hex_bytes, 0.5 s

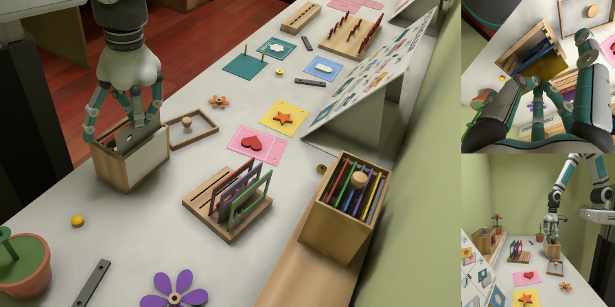R -131 437 513, 5 100 -4, 83 -6 -55, 2, tips 0 -6 146, 89 -29 145, 6 8 148, -6 8 147, -89 -29 145. Camera 593, 7 70 71, 99 -10 0

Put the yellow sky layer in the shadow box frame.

8087EB9B0800800800FFF800800800800800800800800800800800800800800800
